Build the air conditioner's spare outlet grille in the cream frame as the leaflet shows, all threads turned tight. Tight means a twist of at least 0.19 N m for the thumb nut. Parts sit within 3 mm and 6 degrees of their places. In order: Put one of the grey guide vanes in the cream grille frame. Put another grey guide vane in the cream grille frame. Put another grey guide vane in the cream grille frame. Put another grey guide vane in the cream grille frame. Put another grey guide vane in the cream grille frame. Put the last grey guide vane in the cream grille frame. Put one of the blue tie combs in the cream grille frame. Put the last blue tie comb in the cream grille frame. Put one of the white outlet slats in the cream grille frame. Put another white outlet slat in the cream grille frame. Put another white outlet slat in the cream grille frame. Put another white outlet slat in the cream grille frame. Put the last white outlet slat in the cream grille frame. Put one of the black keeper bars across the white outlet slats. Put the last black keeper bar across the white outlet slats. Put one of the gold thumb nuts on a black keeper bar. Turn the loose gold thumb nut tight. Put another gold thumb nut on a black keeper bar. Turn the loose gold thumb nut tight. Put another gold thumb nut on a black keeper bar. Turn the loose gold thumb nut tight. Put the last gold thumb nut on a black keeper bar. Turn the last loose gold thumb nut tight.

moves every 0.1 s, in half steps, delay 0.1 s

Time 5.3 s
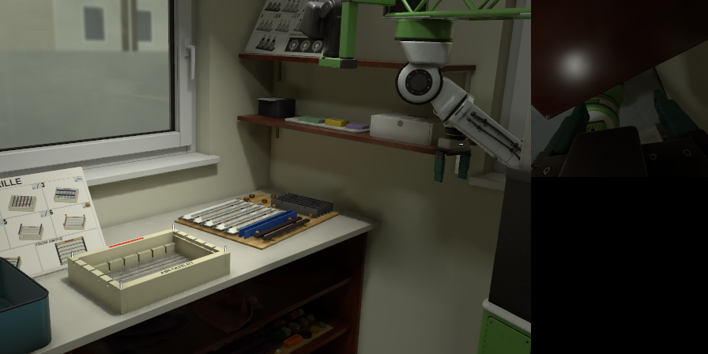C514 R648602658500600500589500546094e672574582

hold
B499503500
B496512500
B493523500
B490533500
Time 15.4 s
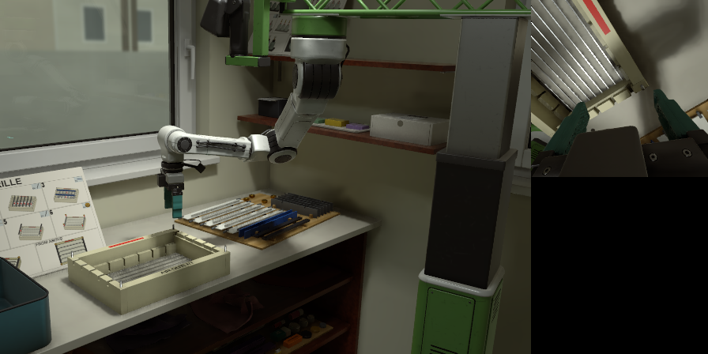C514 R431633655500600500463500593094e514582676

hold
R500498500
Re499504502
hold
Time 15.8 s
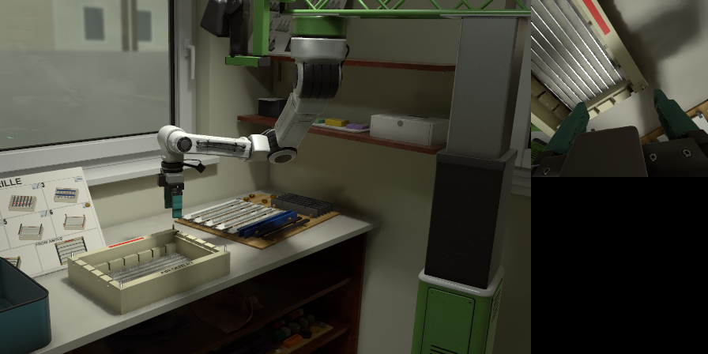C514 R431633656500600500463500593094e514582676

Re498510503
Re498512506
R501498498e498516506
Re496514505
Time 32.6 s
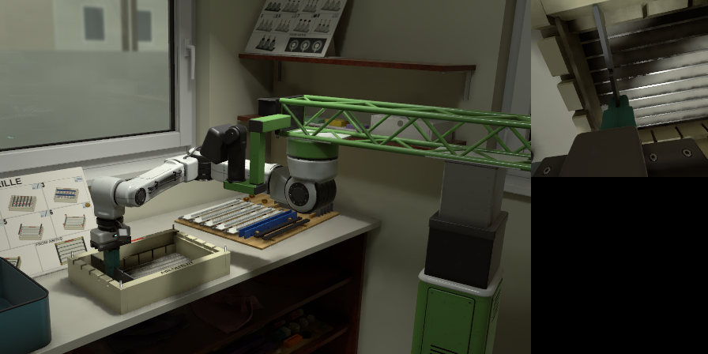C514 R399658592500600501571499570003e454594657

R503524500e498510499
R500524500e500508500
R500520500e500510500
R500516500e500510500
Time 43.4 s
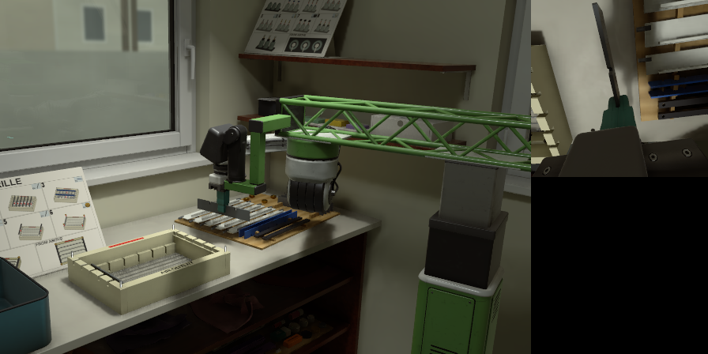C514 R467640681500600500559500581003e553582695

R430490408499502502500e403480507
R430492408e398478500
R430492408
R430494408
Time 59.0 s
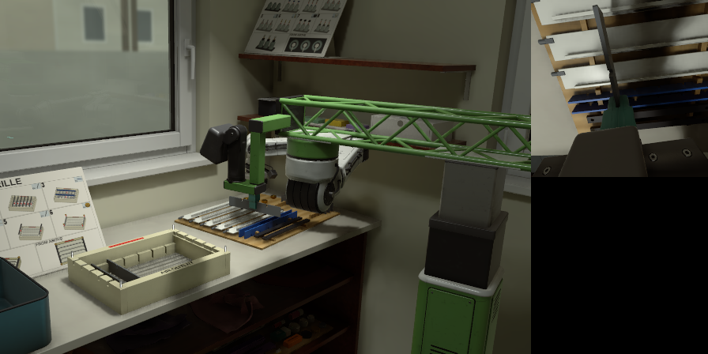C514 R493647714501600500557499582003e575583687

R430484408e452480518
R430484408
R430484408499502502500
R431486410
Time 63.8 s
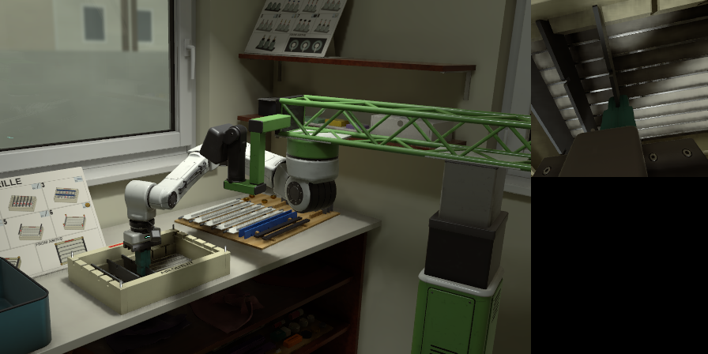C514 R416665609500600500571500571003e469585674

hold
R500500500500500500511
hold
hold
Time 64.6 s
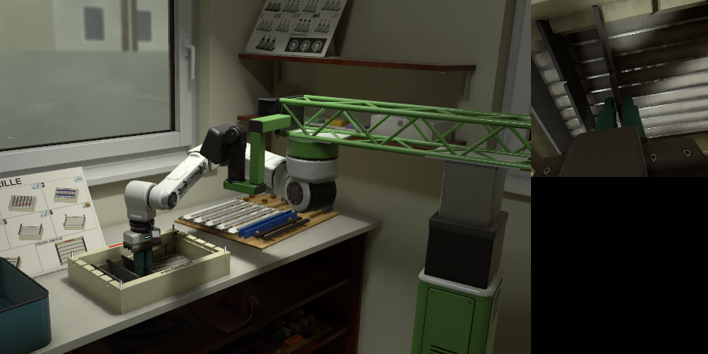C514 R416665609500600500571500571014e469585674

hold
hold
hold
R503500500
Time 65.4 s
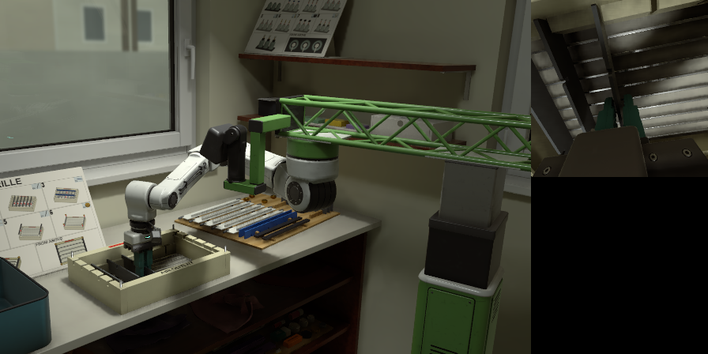C514 R416665609500600500571500571014e469585674

R501480498
R500472500
R500472500
R500476500e502478497
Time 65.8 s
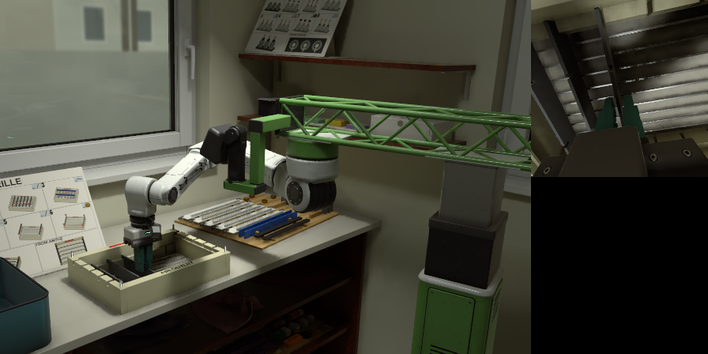C514 R416661609500600500571500571014e470583674

R502482501e506484502
R505486507e508488503
R508490512
R512490520
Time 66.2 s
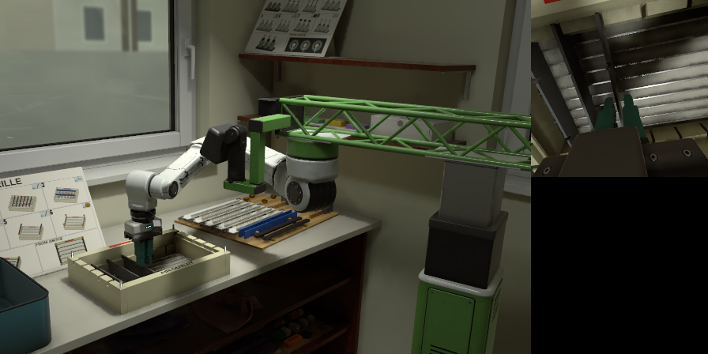C514 R417657610500600500571500571014e471580674

R517488526
R526484538
R533478549
R543474568e572476542
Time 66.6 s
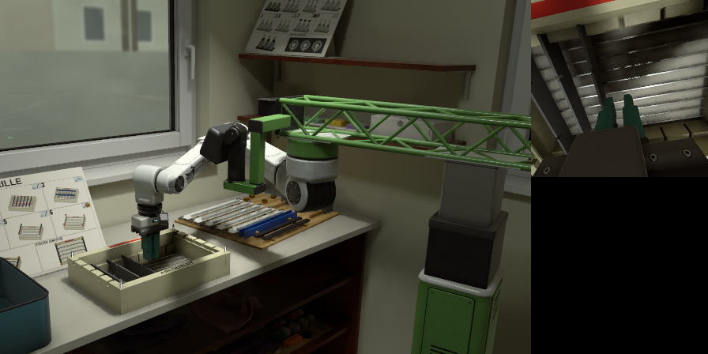C514 R421654617500600500571500571014e477578678

R552470579e586474546
R558470587e599476545
R560470591e605482542
R563478594e609484536
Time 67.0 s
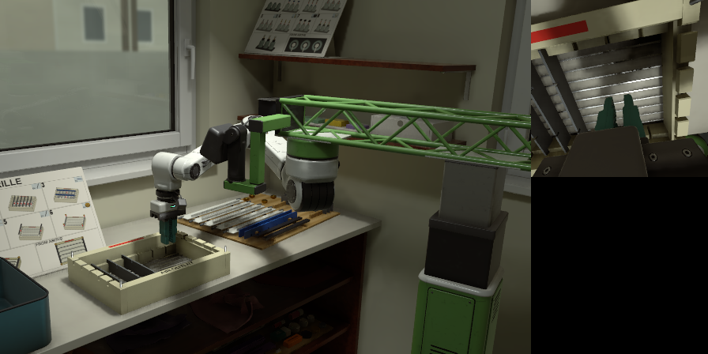C514 R430649631499600500571501571014e494573688

R565484592
R565490592
R565494592
R568498592500498500500e609502510
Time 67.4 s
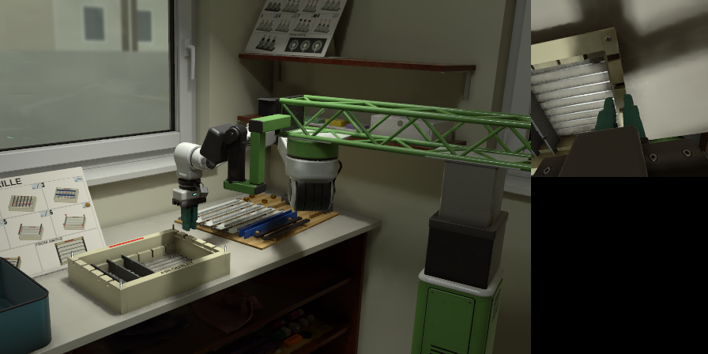C514 R446645654499600500571501571014e517572694

R568500592e603502502
R568504592e601506498
R568506592e592512494
R568506592501498498500e587512490
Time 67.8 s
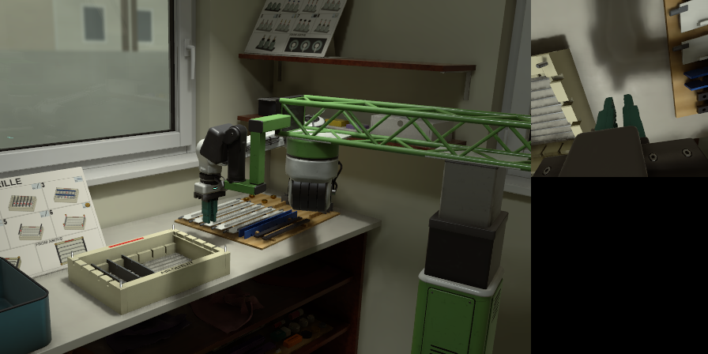C514 R460646673499600499570501571014e540573696

R568508592e582512486
R568510592500498500500e576512484
R568510592500498500500e569514483
R567512589e562516483
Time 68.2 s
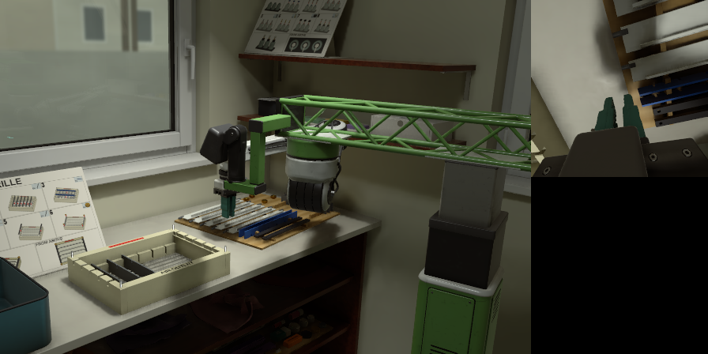C514 R474647693499600499569501572014e558576693

R567514589503498500500e555518482
R569514590e546516483
R569514590500498500500e540516485
R569514590500498500500e533518488
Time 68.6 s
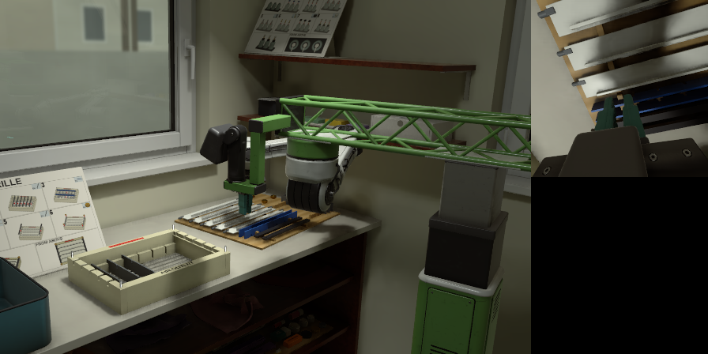C514 R488650712499600500568501573014e570579689

R569514590501498498500e525520491
R567514589501498498500e522518492
R567512589500496500500e514516496
R569512590e510518497
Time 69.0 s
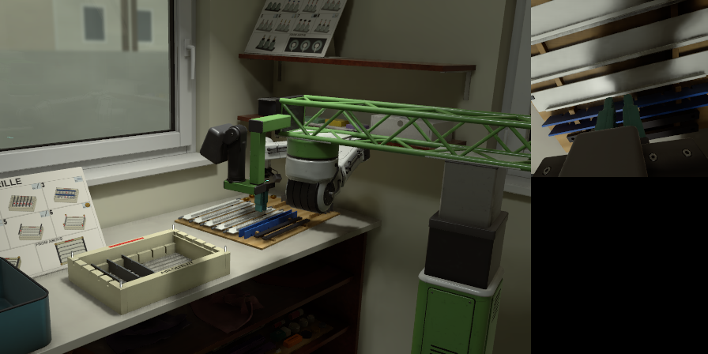C514 R503654731499600499567501575014e576583687

R570512589e506518499
R570512589503498500500e495516506
R570510589
R570508589501498498500
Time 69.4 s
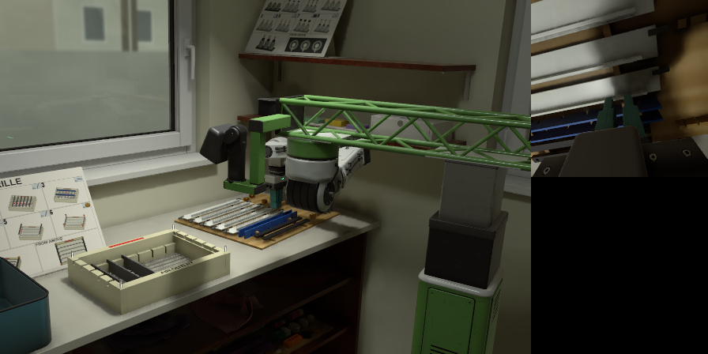C514 R518656750499600500565501576014e577587688

R570508589500498500500
R568504587500496500500e462518519
R571500584e453514521
R566492575503498500500e447510525
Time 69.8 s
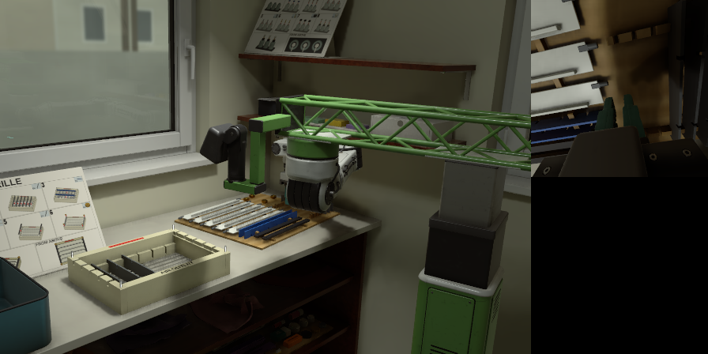C514 R533658769499600499564501577014e571592691

R560488563503498500500e445508521
R546488544
R530492529501498498500
R513500516
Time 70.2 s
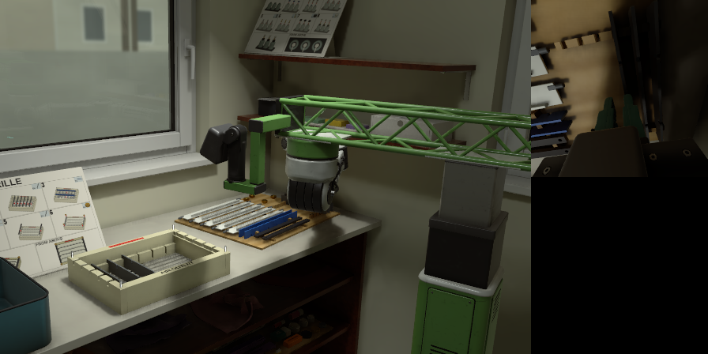C514 R545656780499600500563501578014e560594695

hold
hold
R500498500
R502500501
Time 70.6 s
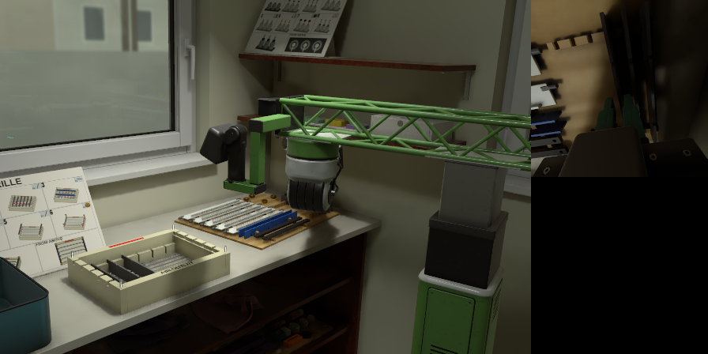C514 R546656782500600500562501578014e556595696

R500510500
R498522499501500498500
R500528500
R500528500
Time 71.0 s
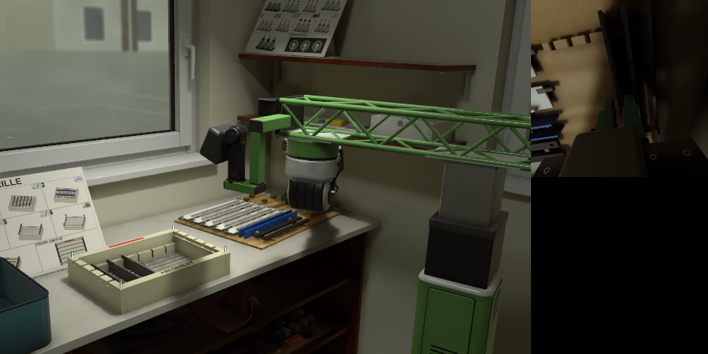C514 R546659782500600500562500578014e557596696

R500526500
R500520500
R500512500
hold
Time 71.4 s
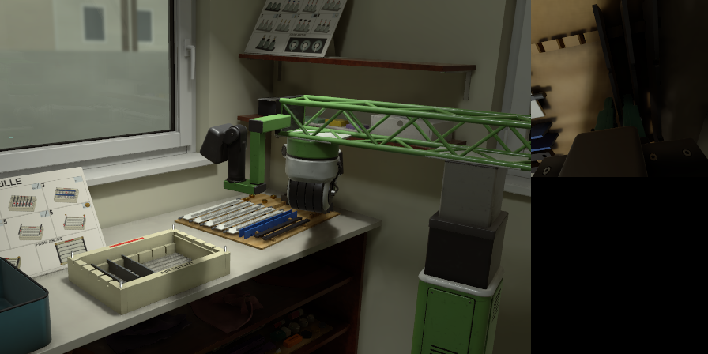C514 R546664782500600500562500578014e556599696

hold
R500498500500500500486
hold
hold
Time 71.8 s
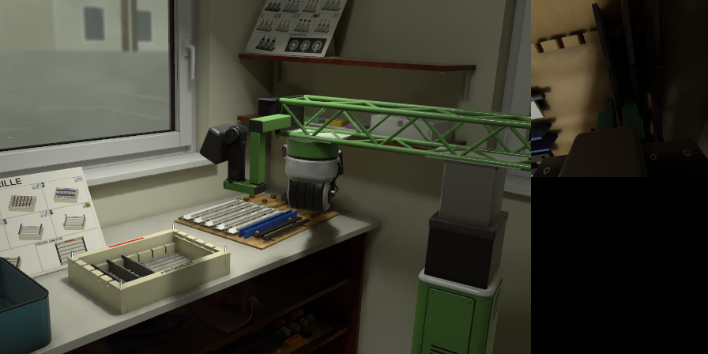C514 R546664782500600500562500578014e556600696

hold
hold
hold
hold
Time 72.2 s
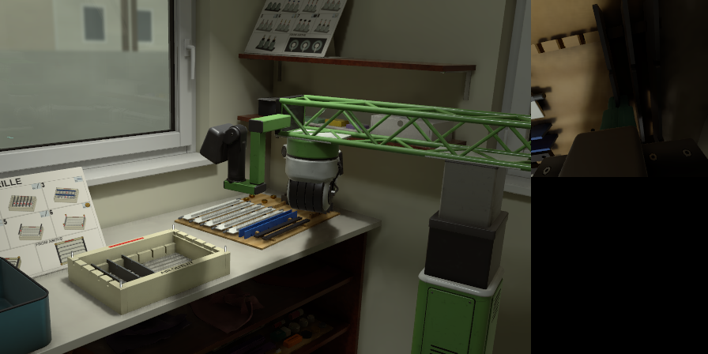C514 R546664782500600500562500578003e556600696

hold
R500484500
R498468499
R497466495
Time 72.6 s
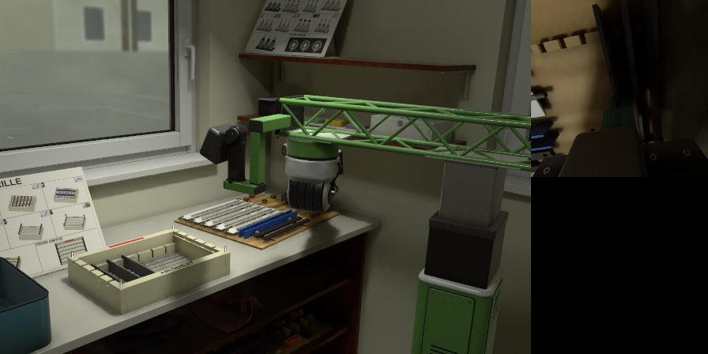C514 R546663782500600500562500578003e556599696

R490478487500498500500e522478495
R472484470e544474484
R459486452500496500500
R449486439500494500500
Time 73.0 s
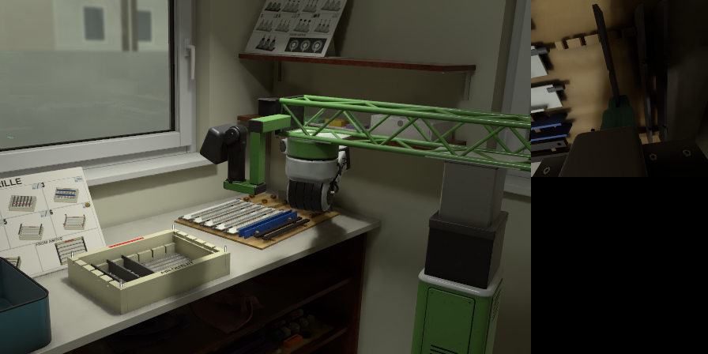C514 R542658777501600501561499579003e562594695

R446488437499494502500
R444490438499494502500e535480482
R446490439499494502500
R447490438
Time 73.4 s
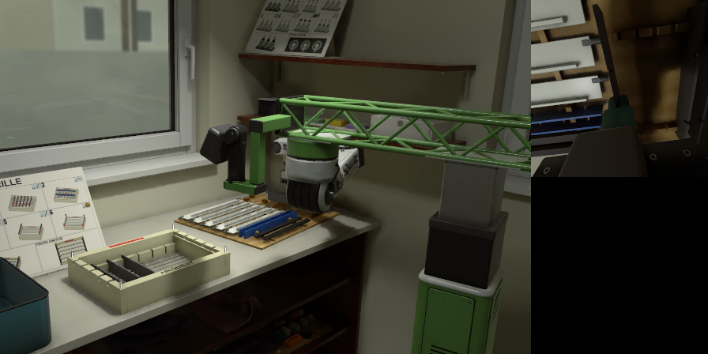C514 R530655764500600501558499582003e572590690

R446488437499496502500
R441486430e513478490
R436486423
R432486418500498500500
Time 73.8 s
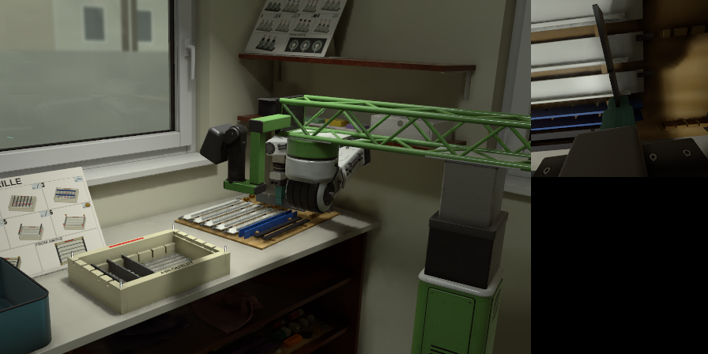C514 R518653750500600501556499583003e577587687

R430484414e500480497
R429482413e492478501
R429482413e483478505
R429484413e479480507
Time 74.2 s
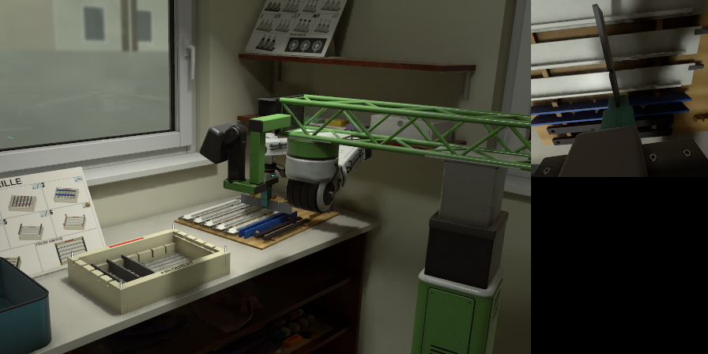C514 R504650732500600501555499583003e577582686

R429482413497502500500e473478509
R429480413e468478511
R430482411e462480513
R432482413500502500500e455482515
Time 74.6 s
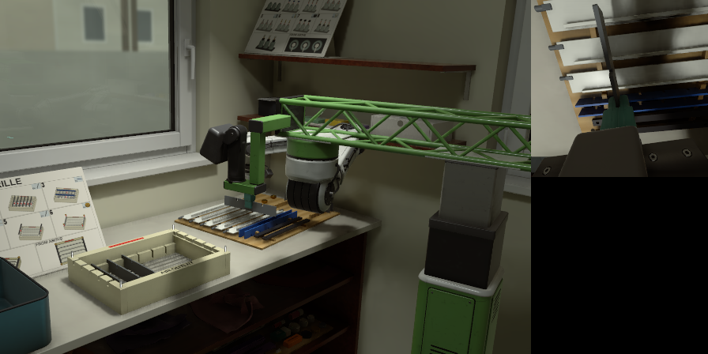C514 R489646713500600500556500583003e571578688

R430482414e452482516
R432482413499502502500e445480515
R430482411499502502500e438478514
R430484411e430478514
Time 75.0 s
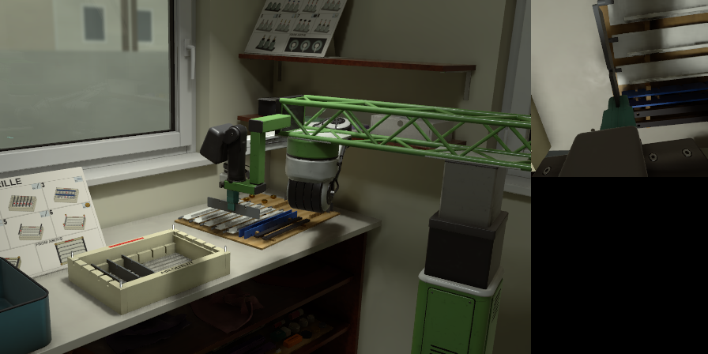C514 R474642695500600501557500582003e561573691

R433486411500502500500
R434488409
R434490409e414484506
R435492408e407504508
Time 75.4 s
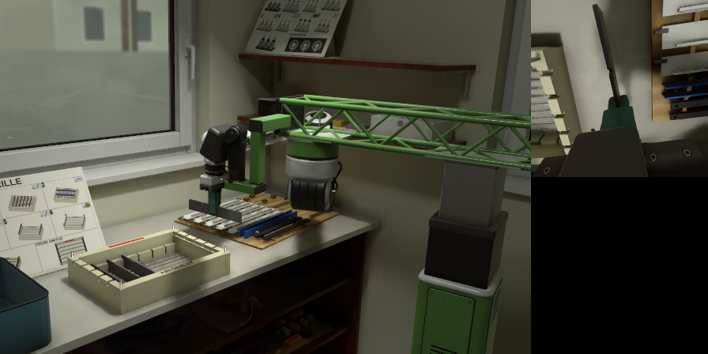C514 R462640678500600501558499581003e545569694

R435492408499502502500e406522509
R437496406
R438500405
R441506404
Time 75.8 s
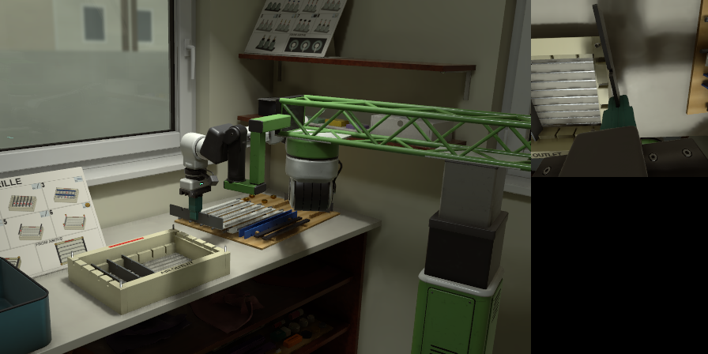C514 R446639656500600500559500581003e525571695

R442510406
R445514402500498500500e394500470
R447518402e396500464
R451520407500498500500e403508461
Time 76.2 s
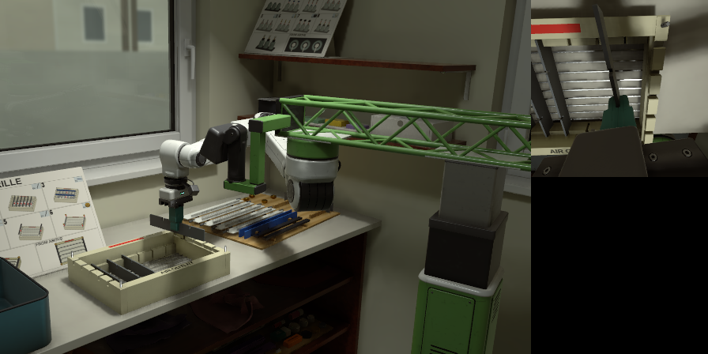C514 R434641635500600501558499581003e503571690

R455520416499498502500e416512461
R467518435e436512467
R480516458e461510479
R491510480
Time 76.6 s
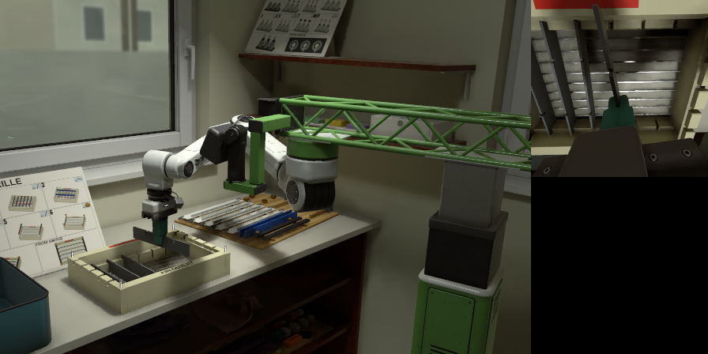C514 R426646620500600501558499582003e485572682

hold
hold
hold
R500506500498498499500
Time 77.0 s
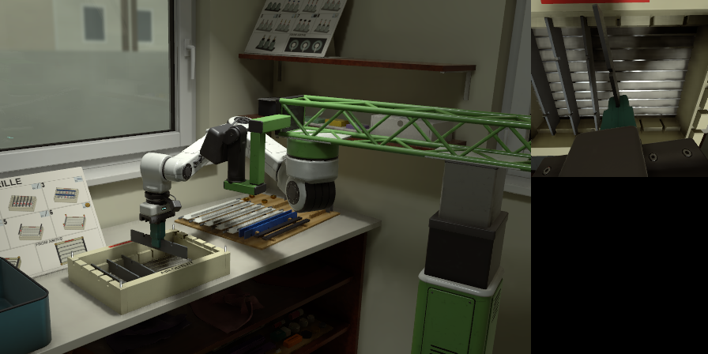C514 R425647618500600500558500582003e482573681

R500516500498500499500
R500520500
R500518500500504500500
R500514500500508500500
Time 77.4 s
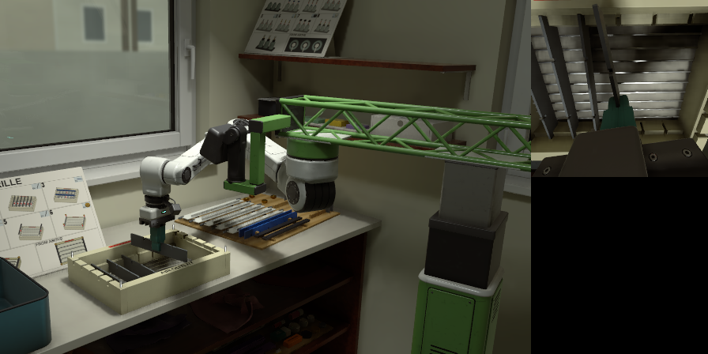C514 R425650618500600500558500582003e482575681

R500512500500510500500
R500510500500512500500
R500510500500512500500
R500510500500510500500
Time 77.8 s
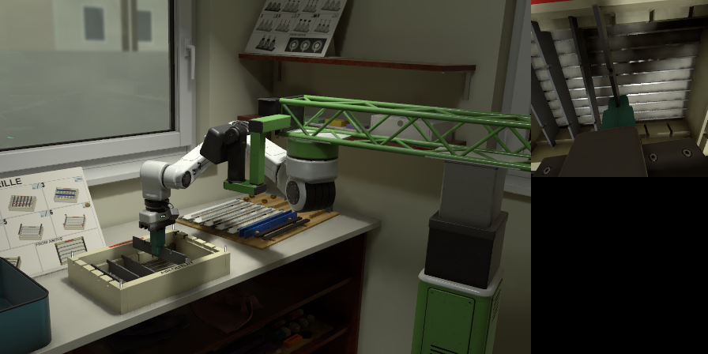C514 R425653618500600500564500577003e481577681

R500510500500510500500
R500510500500510500500
R500512500500508500500
R500516500500506500500
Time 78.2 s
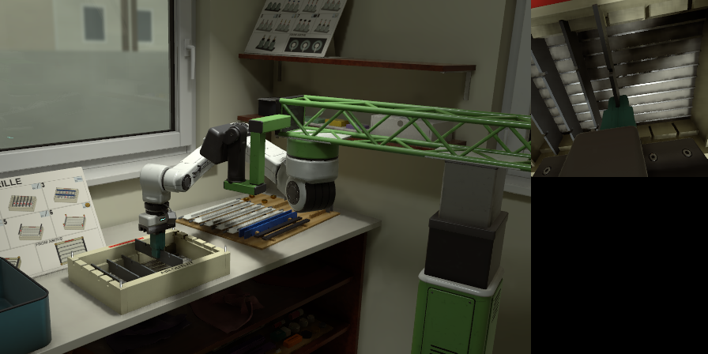C514 R425655618500600499570500572003e481578681

R500520500e496506499
R500522500
R501524498
R501524498
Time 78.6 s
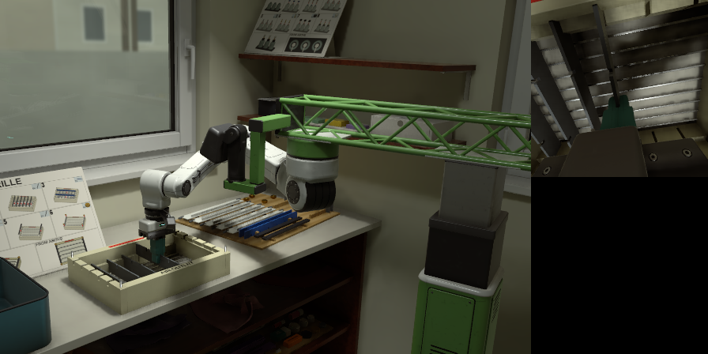C514 R425659618501600499571500571003e480580681

R502524501
R500520500
R500514500
hold
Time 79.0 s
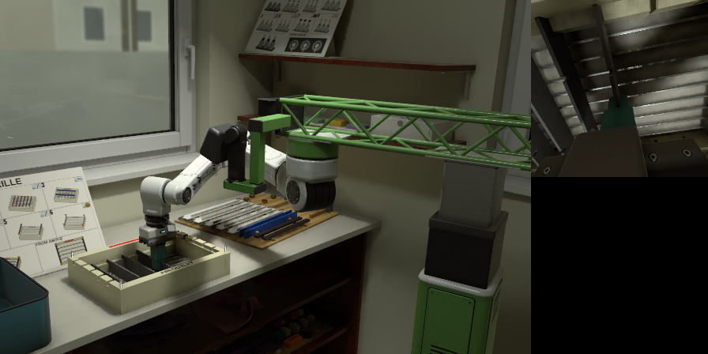C514 R425664618501600499571500571003e479584682

R500502500
hold
hold
R500500500
